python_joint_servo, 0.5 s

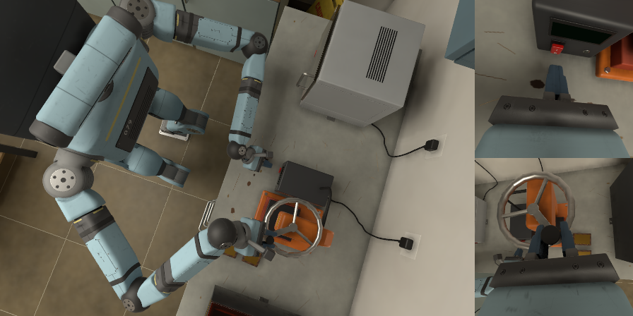R joints 75 43 -51 108 -132 86 45, 682 -252 369, 78 8 -63, 10 -99 0, 24. L joints 71 17 -94 99 18 -80 -89, 633 -3 52, 79 -1 -62, -1 -100 0, 0. Torso joints 331. Camera 546 -160 1207, -3 12 -99, 95 33 1
right.servo_j([1.312, 0.747, -0.896, 1.887, -2.305, 1.498, 0.789])
right.gripper.move(0.024)
left.servo_j([1.234, 0.301, -1.641, 1.730, 0.310, -1.405, -1.556])
left.gripper.move(0.000)
torso.move(0.331)

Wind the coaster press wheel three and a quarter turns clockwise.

right.servo_j([1.368, 0.531, -0.978, 1.821, -2.398, 1.576, 0.890])
right.gripper.move(0.019)
left.servo_j([1.234, 0.301, -1.641, 1.728, 0.311, -1.403, -1.557])
